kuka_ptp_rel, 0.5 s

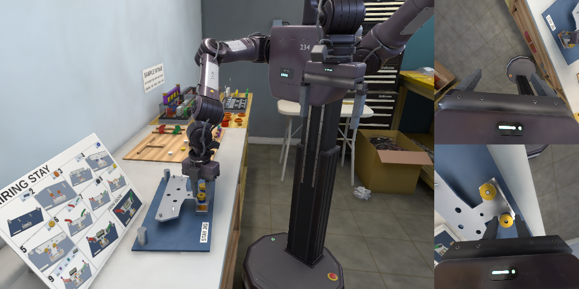R joints 92 -3 -128 55 -59 22 -48, 574 -22 939, 0 0 -100, -36 93 0, 37. L joints -24 138 34 105 -77 41 134, 460 305 1247, 0 0 -100, 0 -100 0, 110. Torso joints 849. Base. Camera 1055 595 1441, -61 -69 -39, -74 67 -2

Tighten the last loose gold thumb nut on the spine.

R: PTP_REL {A1 0.13, A2 0.17, A3 -0.04, A4 0.36, A5 0.32, A6 -0.17, A7 -59.76}
